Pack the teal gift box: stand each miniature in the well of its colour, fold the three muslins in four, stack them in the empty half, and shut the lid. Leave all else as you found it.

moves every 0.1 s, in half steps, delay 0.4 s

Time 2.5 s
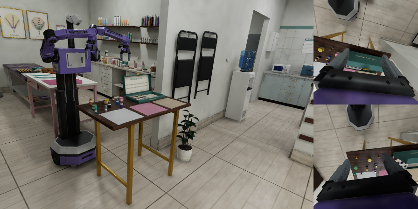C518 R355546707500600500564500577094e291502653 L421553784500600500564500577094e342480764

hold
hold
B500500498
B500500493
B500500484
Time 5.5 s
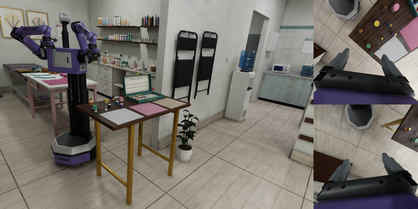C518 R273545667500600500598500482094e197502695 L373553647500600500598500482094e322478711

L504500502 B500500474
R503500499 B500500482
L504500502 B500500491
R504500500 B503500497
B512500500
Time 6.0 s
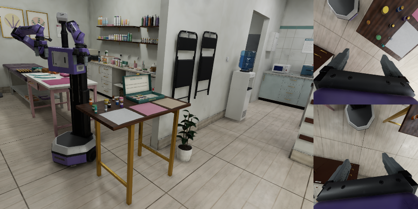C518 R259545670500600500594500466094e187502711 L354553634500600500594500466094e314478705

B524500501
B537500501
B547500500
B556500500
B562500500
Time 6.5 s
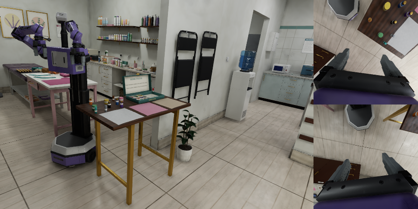C518 R257545669500600500593500464094e185502712 L351552631500600499593500464094e311478702

B567500500
B568500500
B567500500
B564500500
B559500500
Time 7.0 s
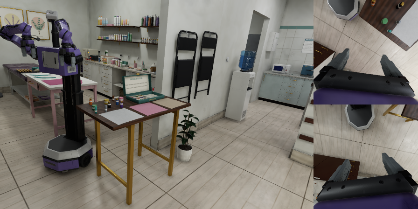C518 R246545642500600500593500464094e177502689 L341553604500600500593500464094e302478679

B551500500
B541500500
B529500500
B517500500
B507500501
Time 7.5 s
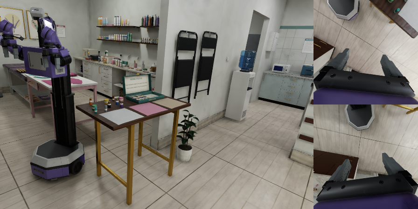C518 R234546611500600500593500464094e164502657 L328553572500600500593500464094e290478647

B505500504
B510500511
B518500518
B525501525
L498504490 B531501530
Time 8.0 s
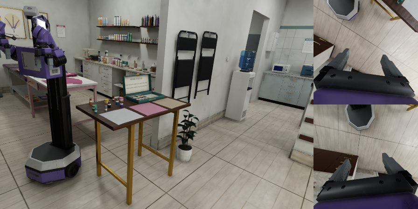C518 R230546600500600500593500464094e159502644 L325553562500600500593500464094e285478634

B537501536
L504500502 B543502540
B548502548
R502500496 B553503552
B558503556
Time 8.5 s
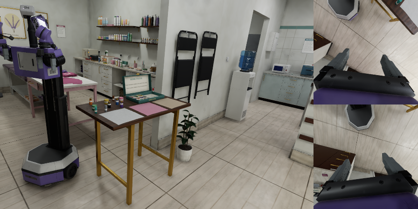C518 R234546588500600500596500472094e159502629 L331553558500600500596500472094e286478628

B563503560
B566504562
B569504567
L504500502 B571505570
B574505571
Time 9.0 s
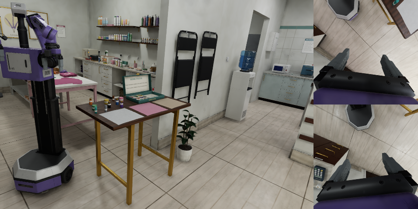C518 R245545560500600500599500490094e164502588 L346553549500600500600500490094e289478609

B575505573
B576505572
B576506574
B576506573
R503500504 B575505571
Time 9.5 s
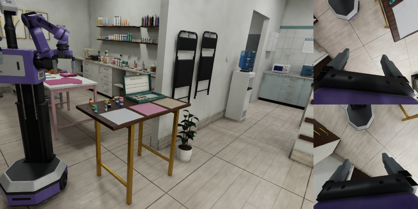C518 R268545526500600500599500515094e183502534 L369553540500600500599500515094e298478585

B574505569
B572505569
B569505567
B565505562
B561504558
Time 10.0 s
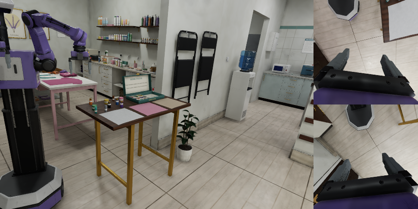C518 R301545497500600500591500541094e217502482 L395553537500600500591500541094e314478562

B557504553
B553503549
B548503545
L500500500 B542502539
B536502533
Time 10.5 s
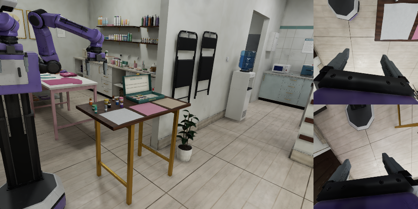C518 R336546480500600500579500561094e258502445 L418553541500600500579500561094e334478546

B530502526
L495498502 B523501520
L496498500 B517501512
R494498499 B510501507
hold
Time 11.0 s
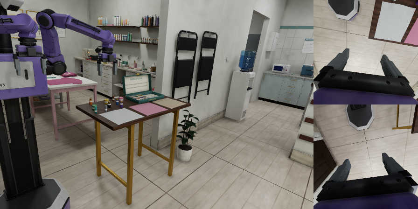C518 R361546473500600500569500573094e291502426 L432553547500600500569500573094e349478538

hold
hold
hold
hold
hold
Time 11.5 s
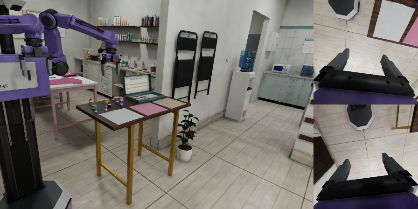C518 R367546471500600500566500575094e302502420 L436553546500600500566500575094e355478535

hold
hold
B500500500
B501500500
B505500500
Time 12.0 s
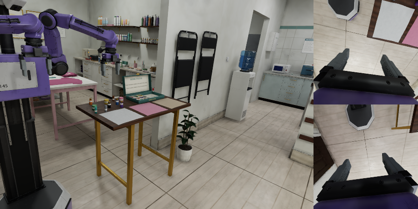C518 R367545472500600500566500575094e302502420 L436553547500600500566500575094e355478535

B510500499
B516500498
B521500496
B526500495
B530499493
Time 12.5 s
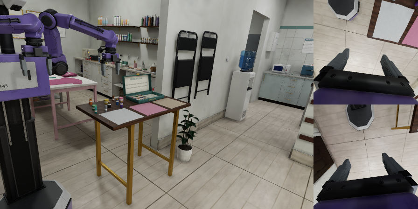C518 R368545472500600500566500576094e303502420 L436553548500600500565500576094e355478535

B535499493
B540499494
B545499495
B549499495
B553499496
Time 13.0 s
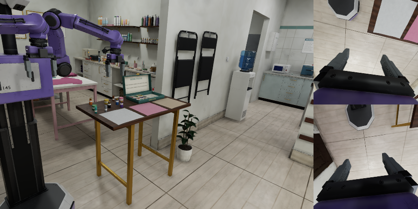C518 R378545464500600500565500576094e312502413 L446553540500600500565500576094e364478528

B557499497
B560499498
B563499499
B567499499
B570499500
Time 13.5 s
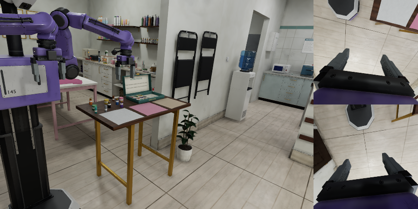C518 R396545447500600500566500575094e329502397 L465553523500600500566500575094e382478512

B572499501
B573499502
B575499502
B576499502
B577499502
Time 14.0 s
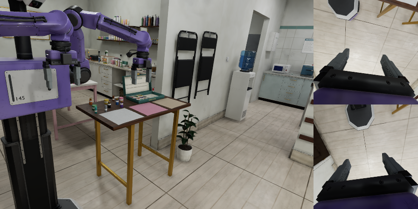C518 R422545424500600500566500575094e354502375 L491553500500600500566500575094e407478490

B578499502
B579500502
B579500503
B578500502
B577500500
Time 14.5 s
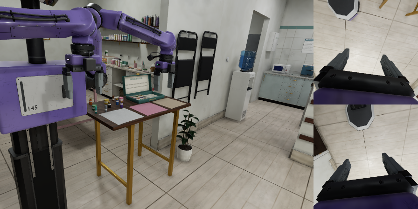C518 R452545398500600500566500575094e383502349 L520553473500600500566500575094e436478464

B576500500
B574500500
B572500500
B571500501
B569500501
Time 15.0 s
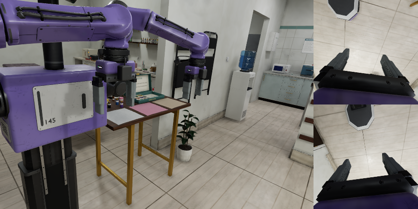C518 R483545371500600500566500575094e414502322 L551553447500600500566500575094e467478437

B565500500
B562500500
B559500500
B555500500
B551500500
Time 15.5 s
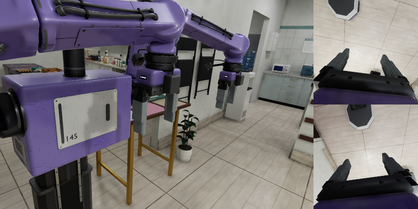C518 R511545347500600500566500575094e443502297 L579553423500600500566500575094e495478412

B547500500
B543500500
B538500500
B534500500
B529500500
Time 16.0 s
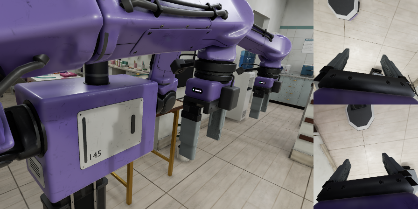C518 R533545328500600500566500575094e465502278 L601553403500600500566500575094e518478393

B524500500
B518500500
B513500500
B508500500
hold
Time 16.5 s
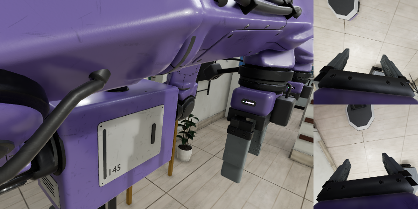C518 R546546316500600500566500575094e480502265 L615553391500600500566500575094e533478380

B502500502
B504500505
B508500510
B512500514
B515500518
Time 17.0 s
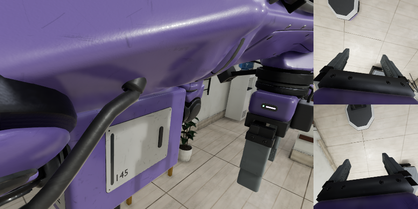C518 R550545313500600500566500576094e485502261 L618553389500600500566500576094e537478376

B518500522
B521500526
L499500502 B524500530
R502500501 B527501534
B530501538
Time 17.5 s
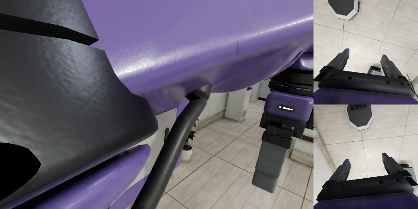C518 R556545312500600500562500578094e492502258 L621553391500600500562500578094e540478375

B533501541
L502500501 B536501543
B539501548
B542502551
B544502555
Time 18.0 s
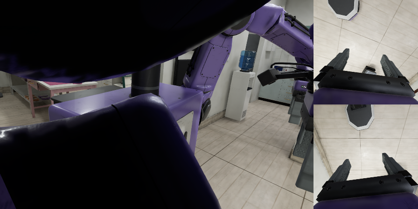C518 R572545314500600500553500585094e514502253 L627553400500600500553500585094e549478374

L501502503 B547502558
B550503560
B552503564
B554504566
R501500503 B557504569
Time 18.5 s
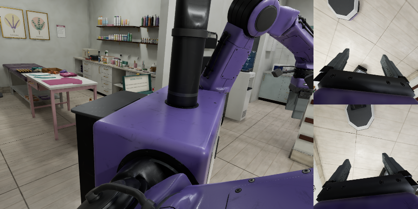C518 R597545319500600500537500593094e549502249 L636553413500600500537500593094e562478374

B559504571
B561504572
B562505575
B564505578
B566505579
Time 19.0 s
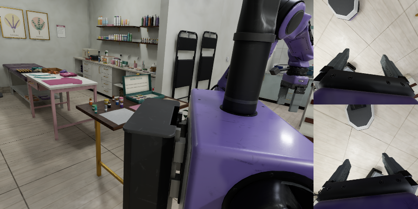C518 R628545333500600500513500599094e597502253 L642553434500600500513500599094e580478378

B568505580
B569506583
B570506584
L498500504 B572506584
B573506585
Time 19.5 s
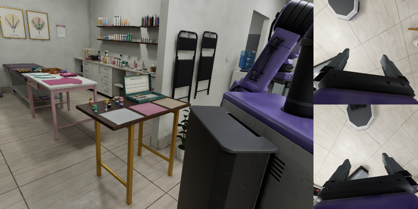C518 R658545358500600500485500599094e650502272 L644553459500600500485500599094e600478388

B573507588
B574507589
B575507588
R496500503 B575507588
B575507589
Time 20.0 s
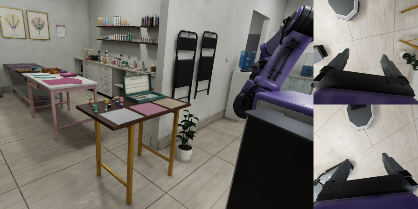C518 R683545395500600500455500590094e701502311 L639553487500600500455500590094e618478406

B576507589
B576507589
B575507590
B575507590
B575507589
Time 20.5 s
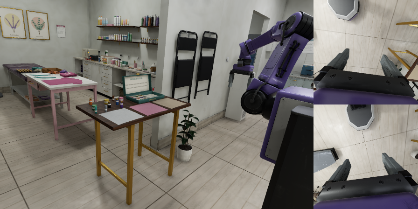C518 R695545440500600500429500570094e740502366 L623553512500600500429500570094e630478429

B574507587
B573507586
B573507585
B572507583
B571506580
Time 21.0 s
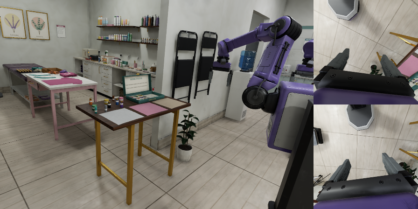C518 R691545487500600500409500542094e758502432 L600553532500600500409500542094e634478455

B570506578
B569505577
B567505576
B565505574
B563505573
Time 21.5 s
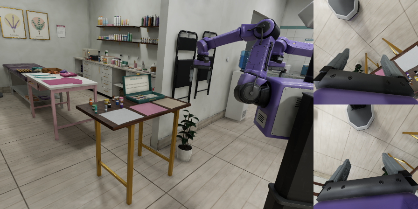C518 R673545529500600500401500511094e754502499 L572553542500600500401500511094e629478480

B562504570
B560504567
L500500500 B558504566
B556503563
B554503559
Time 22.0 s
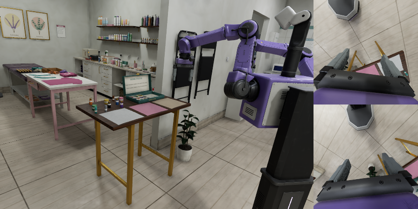C518 R646545560500600500402500482094e732502555 L546553543500600500402500482094e618478501

B551503558
B548503557
B546502552
B544502548
B542502546
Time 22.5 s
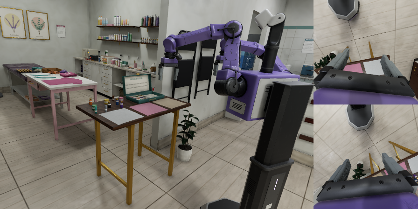C518 R617545580500600500409500458094e701502597 L524553539500600500409500458094e604478516

R502500501 B539501543
L500500500 B536501539
B532501537
B530501534
B527500529
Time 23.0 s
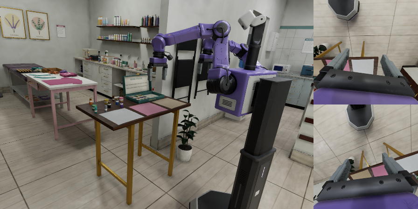C518 R591545590500600500419500441094e669502624 L507553531500600500419500441094e590478524

B524500526
B520500524
B518500522
B515500518
R503498499 L502500501 B511500515
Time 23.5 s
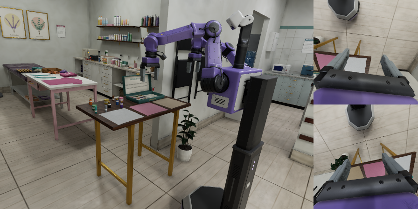C518 R572546594500600500427500431094e644502638 L497553525500600500427500431094e580478529

B508500511
L502498501 B505500508
hold
hold
hold
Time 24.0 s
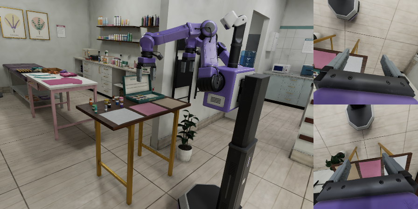C518 R563546595500600500432500427094e630502644 L492553521500600500432500427094e574478531

hold
hold
hold
hold
hold
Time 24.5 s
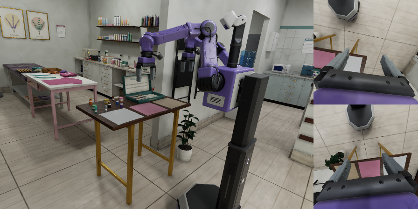C518 R562545595500600500433500426094e628502645 L492553520500600500433500426094e573478531

hold
B504500500
B513500500
B526500499
B538500497
B549500495
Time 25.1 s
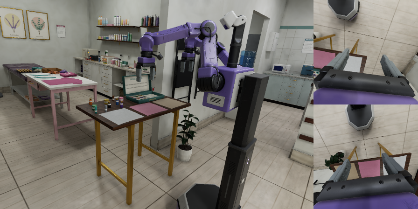C518 R562545595500600500433500426094e628502645 L492553520500600500433500426094e573478531

B558499495
B564499495
B566499497
B566500499
B563500499
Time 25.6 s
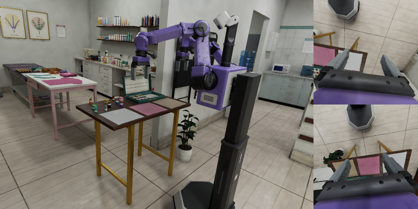C518 R551545604500600500433500426094e617502655 L482553529500600500433500426094e562478541

B557500498
B549499498
B539500498
B527500500
B513500501
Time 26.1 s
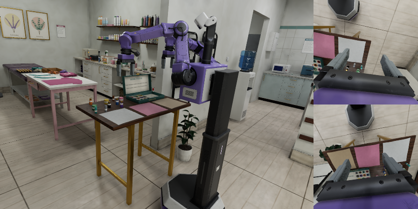C518 R527545628500600500432500427094e593502678 L456553554500600500432500427094e537478564

hold
hold
hold
hold
hold
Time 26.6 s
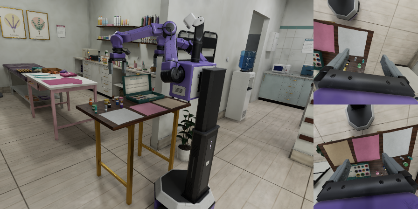C518 R513546642500600499432500427094e581502690 L442553568500600500432500427094e524478577

hold
hold
hold
hold
hold
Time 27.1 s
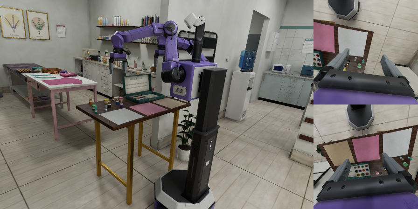C518 R514545641500600500432500427094e581502690 L443553567500600500432500427094e524478577

hold
B502500500
B510500500
B524500500
B539500500
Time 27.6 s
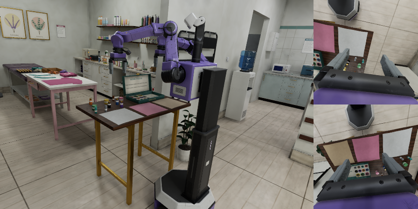C518 R514545640500600500432500427094e581502690 L443553567500600500432500427094e524478577

B551500500
B559500500
B562500500
B560500500
B553500500
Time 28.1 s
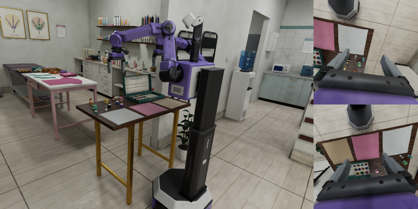C518 R509545645499600500432500427094e574502696 L438552571499600501432500427094e518478583

B543500500
B530500500
B515500500
hold
hold
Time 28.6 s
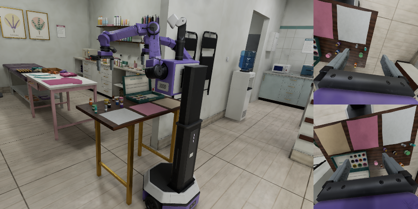C518 R485546667500600500432500427094e552502717 L414553594500600500432500427094e496478603

hold
hold
hold
hold
hold
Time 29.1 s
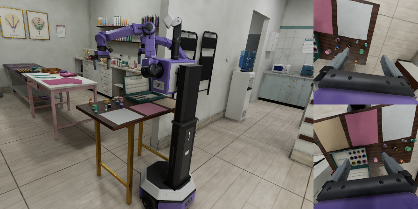C518 R480545672500600500432500427094e546502722 L409553599500600500432500427094e490478609

hold
hold
hold
hold
hold
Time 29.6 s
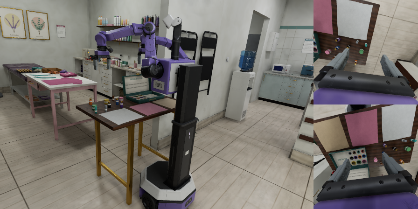C518 R479546673500600500432500427094e546502722 L409553599500600500432500427094e490478609

hold
R500500500
R496500503501504503500
R489502508503508506500
R481504515503514511500
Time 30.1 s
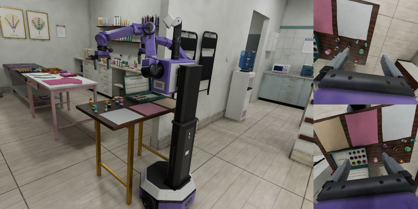C518 R479545672500600500432500427094e546502722 L409553599500600500432500427094e490478609

R473504520506518514500e507494499
R466504525507524520500e512492499
R459504530507528524500e513490498
R452502535507534529500e515492501
R443500542506538535500e517490502
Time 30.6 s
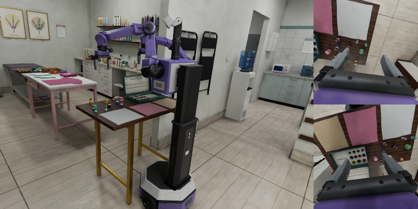C518 R478546673497600501429499429094e546502722 L409553599500600500432500427094e490478609

R439496547506542540500e517490502
R434490551503544545500e519490503
R431484552501546548500e521490502
R430478555497546553500e525488504
R430472554492546557500e526488503
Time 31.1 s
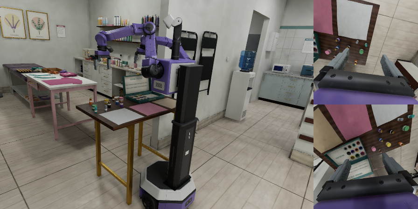C518 R469546680481598508417489445094e549501722 L409553599500600500432500427094e490478609

R429466553486544560500e529488504
R432460550479542564500e530488503
R434454546474538565500e532488504
R440448540470532565500e535488503
R446444532463526564500e535488503
